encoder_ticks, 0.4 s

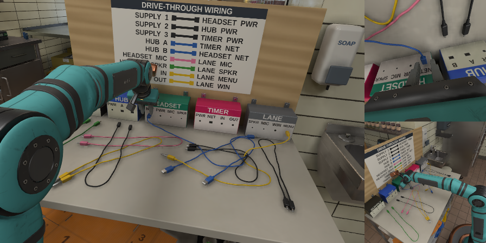R joints 15 12 87 0 51 0, 862 -213 76, 48 -13 -87, 26 97 0, 26. Base. Camera -28 -227 490, 88 -14 -46, -12 -99 6
2217,2180,3039,2048,2629,2049,26,0,0,2048

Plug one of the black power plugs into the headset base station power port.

2180,2145,3094,2086,2610,1975,26,0,0,2048
